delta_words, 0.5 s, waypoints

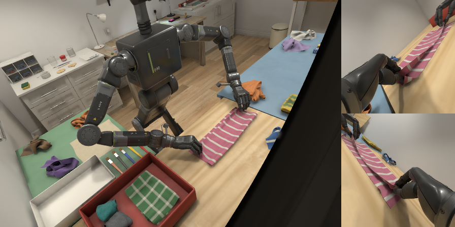R 7 793 638, 58 81 -9, 80 -59 -12, 0, tips 15 40 125, 22 52 126, 5 52 126, -13 47 122, -28 49 110. L 287 793 903, 6 81 -58, -7 59 81, 0, tips 15 -44 124, 23 -53 126, 4 -51 126, -12 -47 121, -28 -49 110. Base. Camera 1619, -11 64 76, 99 17 0

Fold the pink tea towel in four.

R right 1 near 1t502524490i498486494m500493497r500500500l500500500 L right 1 down 1t502480491i497515494m501507497r500500500l500500500 B500500500
